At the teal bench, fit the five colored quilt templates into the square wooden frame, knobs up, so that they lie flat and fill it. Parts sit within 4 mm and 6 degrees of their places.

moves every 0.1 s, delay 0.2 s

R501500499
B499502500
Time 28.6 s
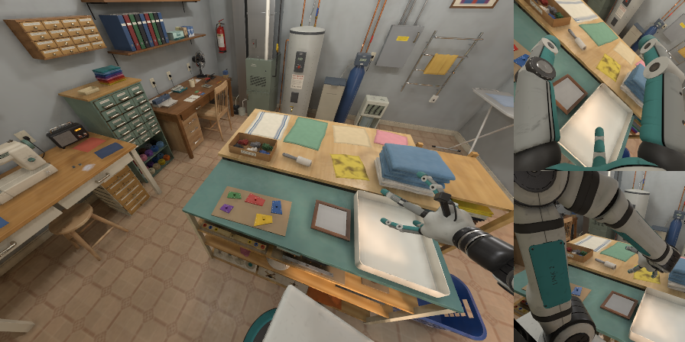C545 R617608328500543590592535484158t500410647i585472647m553573647r447573647l415472647e543530224

B496509500
B492518500
B488526500
B485533499
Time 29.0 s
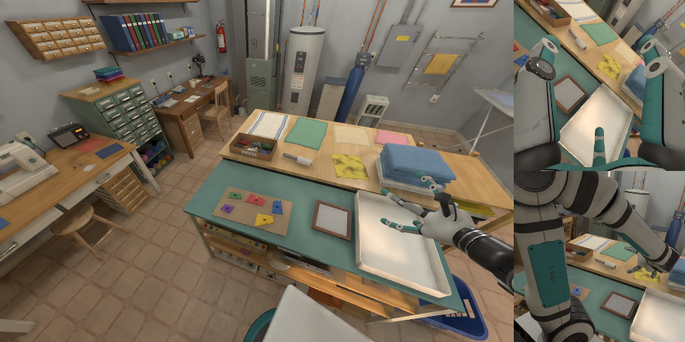C545 R617608328500543590592535484158t500410647i585472647m553573647r447573647l415472647e541531224

B482538499
B481542500
B480544500
B480545499
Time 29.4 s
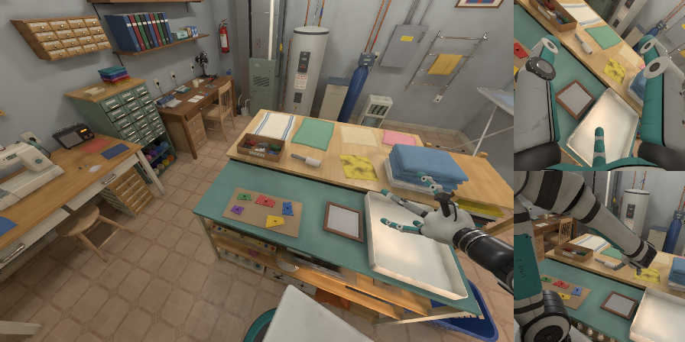C545 R617608328500543590592535484158t500410647i585472647m553573647r447573647l415472647e543531224

B480543499
B481540500
B484535500
R502499499 B487529500
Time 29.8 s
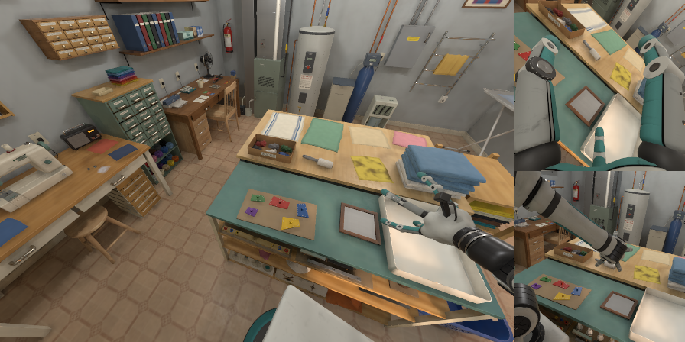C545 R617607328500543590592534484158t500410647i585472647m553573647r447573647l415472647e543530224

B490522500
B494513499
B498505499
hold
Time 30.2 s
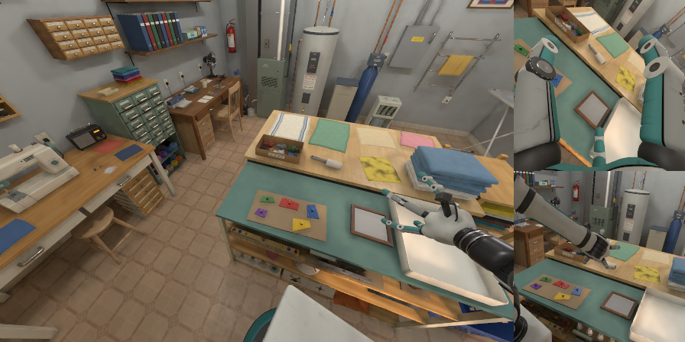C545 R618607328500543590592534484158t500410647i585472647m553573647r447573647l415472647e544530224

hold
hold
hold
hold
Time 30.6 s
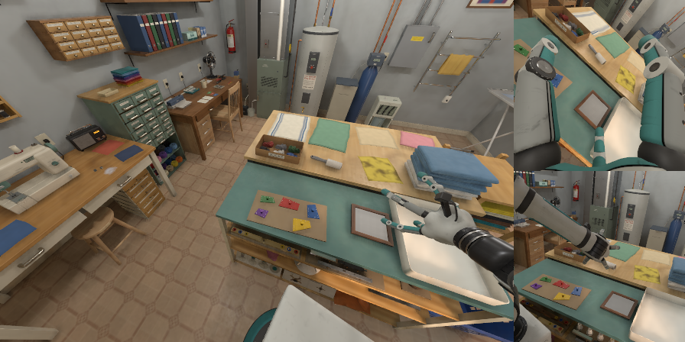C545 R617608328500543590592535484158t500410647i585472647m553573647r447573647l415472647e542531224

hold
R501500499
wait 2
R491502506497498500500
R479505514494495500500
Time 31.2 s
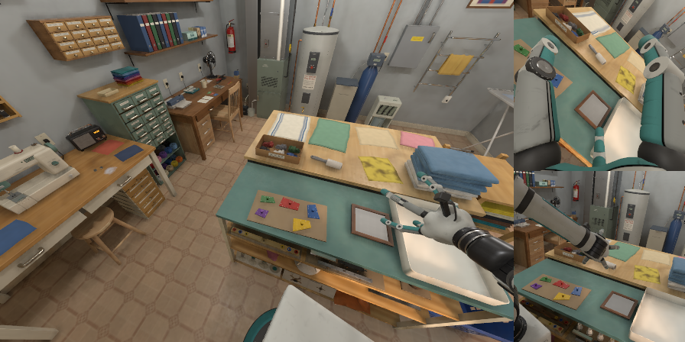C545 R617608328500543590592535484158t500410647i585472647m553573647r447573647l415472647e543530224

R469508521492493499500
R463510525490491499500
R461511527489490498500
R460511527489491498500
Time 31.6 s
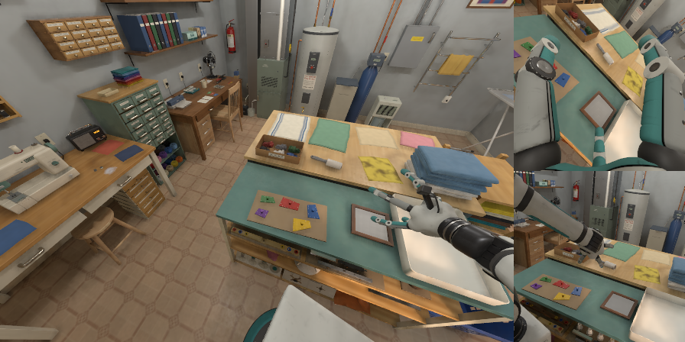C545 R606611336493552585594532488158t500410647i586472647m553573647r447573647l415472647e545530221

R459511526489491497500
R459510526489491496500
R460509527490491496500
R460510527490492496500
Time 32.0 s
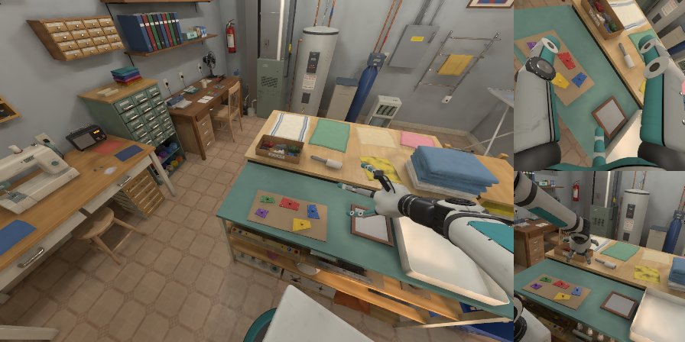C545 R588616347485566574596526496158t500410647i586472647m553573647r447573647l415472647e551530223

R459510526491492495500
R458509526492492494500
R458508526492492494500
R458508525492492494500
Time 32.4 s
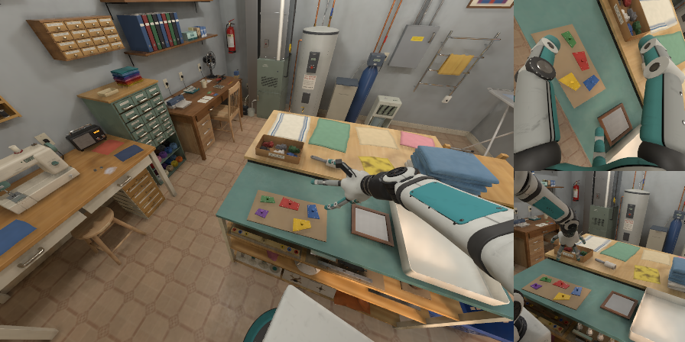C545 R569621359483577561598518505158t500410647i586472647m553573647r447573647l415472647e556529233

R458508525493492494500
R458507525494492494500
R458507525495493493500
R459507524496493493500
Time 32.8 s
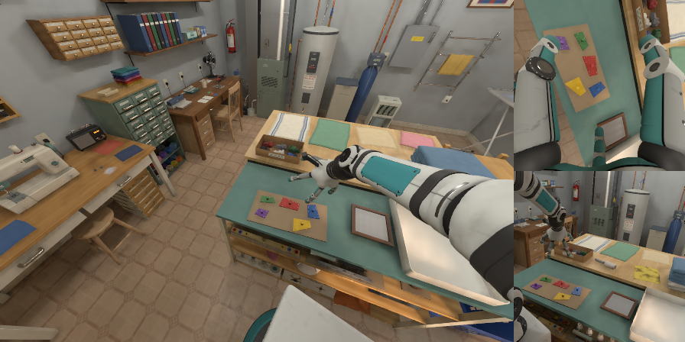C545 R550626370484586549598509515158t500410647i586472647m553573647r447573647l415472647e556531248

R464505519496494495500
R473503513497496496500
R486500506
R496499500501499500500
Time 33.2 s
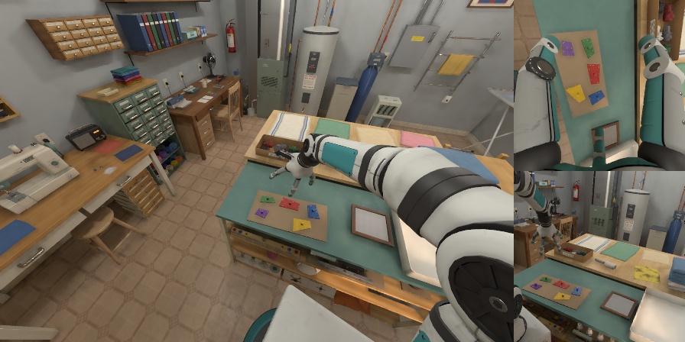C545 R533629380489590541597501524158t500410647i586472647m553573647r447573647l415472647e552534261

hold
hold
hold
hold
